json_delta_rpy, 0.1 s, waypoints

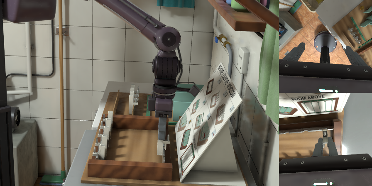R 103 -714 136, 0 0 -100, -70 -71 0, 13. L 482 36 479, 0 0 -100, 0 -100 0, 110. Base. Camera -783 -1547 669, 65 69 -32, 73 -68 4

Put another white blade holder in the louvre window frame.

{"right": {"position": {"x": -0.2, "y": 0.3, "z": -5.1}, "rotation": {"roll": -0.1, "pitch": 0.1, "yaw": 0.0}, "grip": 0.00}, "left": {"position": {"x": -0.3, "y": 0.2, "z": 0.1}, "rotation": {"roll": -0.1, "pitch": -0.1, "yaw": 0.0}}, "base": {"forward": -0.3, "left": 0.1, "turn_left": 0.0}}
